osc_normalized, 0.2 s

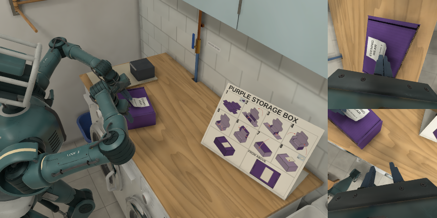R 408 32 169, 41 18 -89, 78 -57 25, 40. L 466 253 116, 49 -1 -87, -87 1 -49, 0. Base. Camera 273 -947 980, 23 76 -61, 96 -29 0

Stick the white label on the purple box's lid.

[0.000, 0.000, 0.000, 0.000, 0.000, 0.000, 0.27, -0.007, 0.002, -0.054, 0.000, 0.000, 0.000, 1.00, 0.000, 0.000, 0.000]
